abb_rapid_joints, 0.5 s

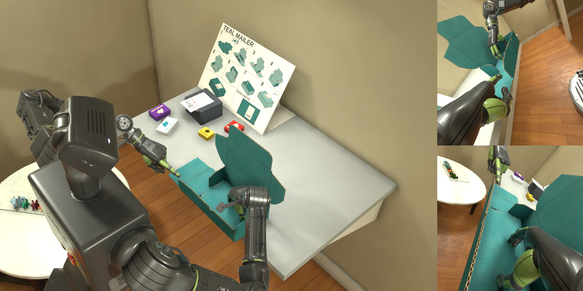R joints 38 23 -47 96 57 -70 -22, 463 -23 817, 1 1 -100, 36 93 1, 67, tips 15 7 124, 24 88 125, 7 89 125, -10 40 66, -21 39 60. L joints 43 82 -75 108 123 -32 -71, 365 300 810, 8 -13 -99, -44 89 -15, 0, tips 32 -83 87, 27 -144 97, 6 -40 64, -10 -38 58, -20 -33 60. Torso joints 414. Base. Camera -168 -710 2047, 45 55 -70, 77 -64 -1
T_ROB_R: MoveAbsJ [38.0,23.0,-46.8,95.8,56.9,-70.4,-22.3], vmax, fine, tool0;
T_ROB_R: g_MoveTo 66.6;
T_ROB_R: Set_thumb [15.0,6.6,124.2];
T_ROB_R: Set_index [23.6,87.9,125.2];
T_ROB_R: Set_middle [6.8,88.6,125.5];
T_ROB_R: Set_ring [-10.2,39.8,66.3];
T_ROB_R: Set_little [-20.9,38.7,59.7];
T_ROB_L: MoveAbsJ [42.6,82.4,-74.8,108.0,123.0,-31.6,-71.4], vmax, fine, tool0;
T_ROB_L: g_MoveTo 0.0;
T_ROB_L: Set_thumb [31.5,-83.0,86.8];
T_ROB_L: Set_index [27.2,-143.8,96.7];
T_ROB_L: Set_middle [5.8,-40.4,64.1];
T_ROB_L: Set_ring [-9.9,-38.0,58.3];
T_ROB_L: Set_little [-19.6,-33.0,59.8];
Set_torso [414.1];
Set_base [0.0,0.0,0.0];

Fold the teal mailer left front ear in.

T_ROB_R: MoveAbsJ [37.1,23.1,-47.1,94.8,57.3,-69.5,-23.6], vmax, fine, tool0;
T_ROB_R: g_MoveTo 63.5;
T_ROB_R: Set_thumb [14.1,8.3,124.9];
T_ROB_R: Set_index [23.6,87.7,125.7];
T_ROB_R: Set_middle [7.1,87.6,125.8];
T_ROB_R: Set_ring [-10.4,40.0,65.9];
T_ROB_R: Set_little [-20.9,38.8,58.9];
T_ROB_L: MoveAbsJ [40.3,81.1,-75.6,115.5,110.4,-26.3,-58.9], vmax, fine, tool0;
T_ROB_L: Set_thumb [31.6,-83.0,86.8];
T_ROB_L: Set_index [27.1,-143.7,96.8];
T_ROB_L: Set_middle [5.8,-39.8,64.4];
T_ROB_L: Set_ring [-10.1,-37.8,58.4];
T_ROB_L: Set_little [-20.1,-36.3,56.0];
Set_base [-0.2,0.0,0.0];
